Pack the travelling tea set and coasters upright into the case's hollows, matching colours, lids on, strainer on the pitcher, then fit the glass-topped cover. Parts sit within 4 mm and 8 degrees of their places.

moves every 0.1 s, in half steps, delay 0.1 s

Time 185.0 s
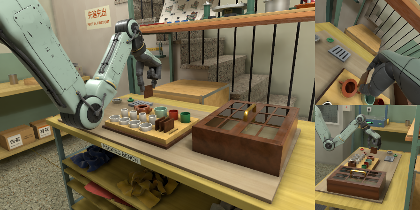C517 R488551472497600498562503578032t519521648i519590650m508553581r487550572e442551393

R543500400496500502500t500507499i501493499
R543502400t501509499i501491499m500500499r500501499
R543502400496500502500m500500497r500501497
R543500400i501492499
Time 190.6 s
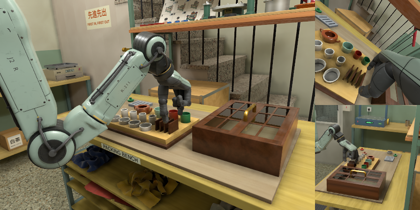C517 R509562419500600500562500578043t519514649i519598650m508552588r487549579e434559364

R501486502m500500501
hold
R500500500
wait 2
Rt500497501i501504501m500500505
Rt500489501i504513501m499502524
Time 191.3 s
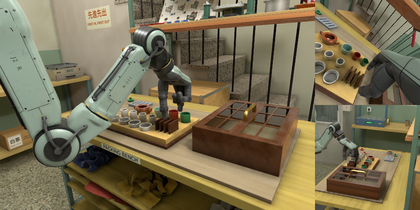C517 R509560419500600500562500578043t519514649i519598650m508552589r487549580e436559365

Rt500480500i507518501m498526549
Rt500480499i509521498m500564553
Rt500483498i507514498m501563536
Ri505509498m502547512
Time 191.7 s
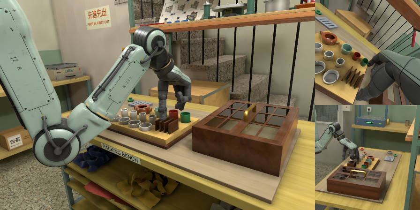C517 R509560419500600500562500578094t519493649i527619650m506591646r487549580e436559365

Rm501522500
hold
hold
R488500517500498500500t500506501i500498501m500497500
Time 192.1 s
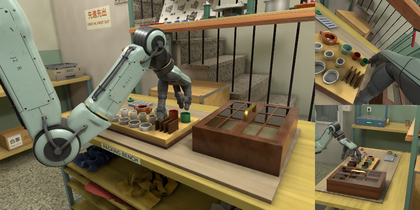C517 R509560419500600500562500578115t519487647i531626649m508625650r487549580e436559365

R477502539500496500500t500509501i500495501m500493500
R464504561500492500500t500512501i500492501m500490500
R454504577500490500500t500511500i500490500m500489500
R448504587500488500500t500511500i500490500m500489500
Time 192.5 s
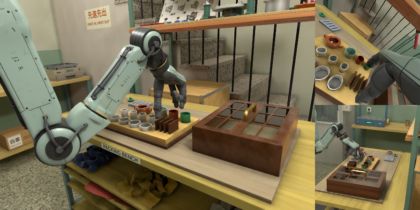C517 R503561430500600500559500581102t520498649i531619650m508617649r487549580e434559367

R445504591502486499500t500505500i500490500m500489501
R445502591502488499500t500505500i500490500m500495500
R444502589503488501500t500504500i500496500m500495500
R445504591503486501500i500496500m500497500
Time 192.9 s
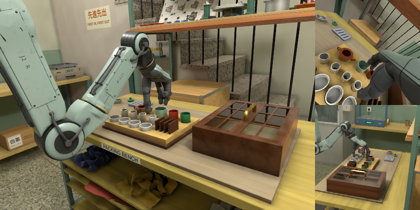C517 R491562450500600499551501586081t520506649i531606650m508606650r487549580e434558373

R447504590503486501500t500504500i500499500
R447504590501488502500t500511500i500495500m500494500r500500497
R446502593503488501500t500501500i500499500m501499500r500499500
R445502591502488499500t500498500
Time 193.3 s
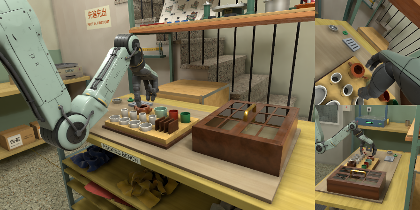C517 R479563470500600499542501591069t520514649i531602650m508601650r487549578e435556383

R445504591502488499500r500500502
R447504590503486501500m500501500
R447504590501486502500
R447502590501488502500
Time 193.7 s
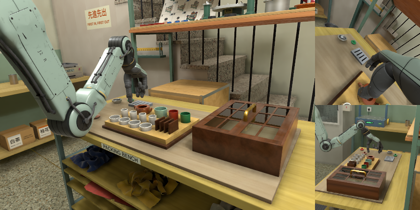C517 R467564490500600499533501595074t519510649i531603650m509603650r487549580e434552395

R448502592503488501500
R448504592502488499500
R447504590502488499500
R447502590503488501500
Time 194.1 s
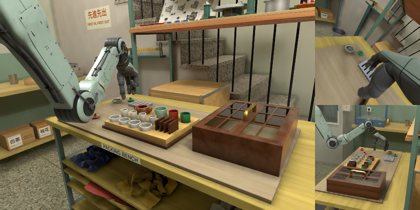C517 R454565511500600499524501597075t519509649i531603650m508603650r487549580e433546409

R448504592503488501500
R448506592503488501500
R447510590503488501500
R451518585503488501500
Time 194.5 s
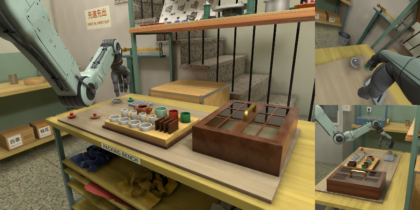C517 R442566531500600499514501599075t519509649i531603650m508603650r487549580e430536423

R458526575504488500500
R472530550504492500500
R487530527503496501500
R496518511
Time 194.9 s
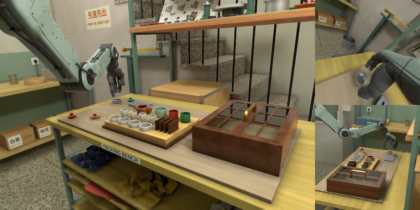C517 R433572545500600499507501600075t520509649i531603650m508603650r487549580e428529431

hold
hold
R502502499
R502502499
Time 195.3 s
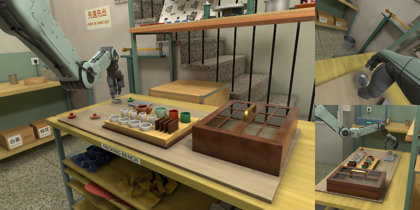C517 R433573546500600500506500600075t520509649i531603650m508603650r487549580e428529431

R506510499
R511516499
R506522499
R503524501
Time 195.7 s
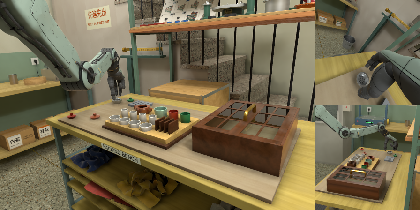C517 R435576546500600500506500600075t520509649i531603650m508603650r487549580e428529430

R500524500
R500520500
R500512500
hold
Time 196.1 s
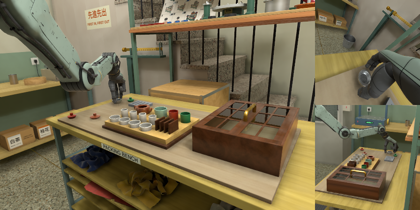C517 R435581546500600500506500600075t520509649i531603650m508603650r487549580e428529430

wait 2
Rt500504500i500498500m500496500
Rt500505500i500496500m500495500
Rt500505500m500495500
Rt500505500i500496500m500495500
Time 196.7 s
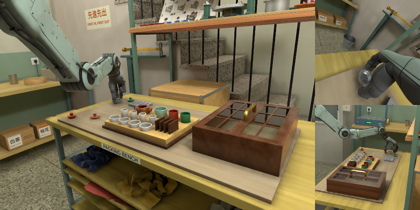C517 R435581546500600500506500600068t520513649i531601650m508599650r487549580e428530430

Rt500504500i500496500m500495500
Rt500504500i500495500m500495500
Rt500504500i500495500m500495500
Rt500504500i500495500m500495500
